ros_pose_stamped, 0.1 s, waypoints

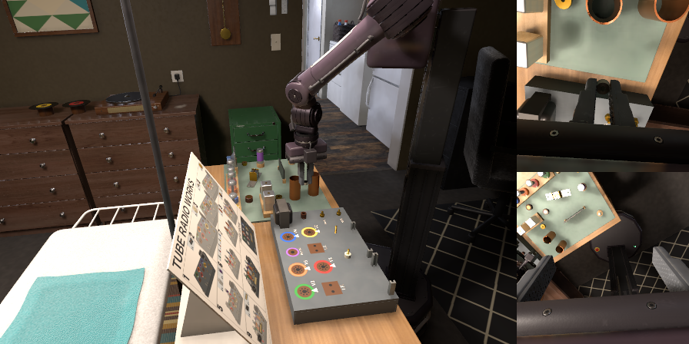R 436 87 574, 0 0 -100, 0 -100 0, 110. L 247 418 119, -1 -1 -100, -82 -57 1, 14. Base. Camera 41 1250 595, 35 -81 -46, -93 -38 -5
right_pose: {position: {x: 0.4356, y: 0.0874, z: 0.5739}, orientation: {x: 1.000, y: 0.001, z: -0.001, w: 0.001}}
right_gripper: {position: 0.1100}
left_pose: {position: {x: 0.2474, y: 0.4184, z: 0.1193}, orientation: {x: 0.885, y: -0.466, z: -0.001, w: 0.004}}
left_gripper: {position: 0.0135}
base: {forward: 0.0000, left: 0.0000, turn_left: 0.000}

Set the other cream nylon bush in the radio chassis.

right_pose: {position: {x: 0.4353, y: 0.0882, z: 0.5740}, orientation: {x: 1.000, y: 0.000, z: 0.000, w: 0.000}}
left_pose: {position: {x: 0.2037, y: 0.4656, z: 0.1173}, orientation: {x: 0.985, y: -0.171, z: -0.001, w: 0.001}}
left_gripper: {position: 0.0000}
base: {forward: -0.0003, left: -0.0004, turn_left: 0.000}
